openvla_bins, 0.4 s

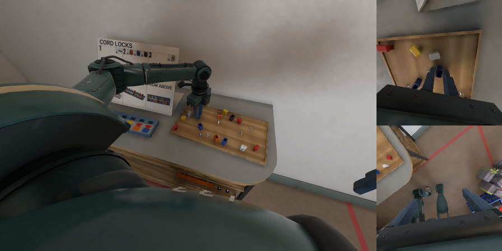R 336 129 219, 0 67 74, 77 47 -43, 110. L 46 -56 689, 0 67 74, 64 -57 52, 20. Base. Head 40 48. Camera 1281, 0 -67 -74

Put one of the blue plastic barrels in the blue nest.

128 128 128 128 128 128 255 128 127 126 128 128 128 1 128 128 128 128 128
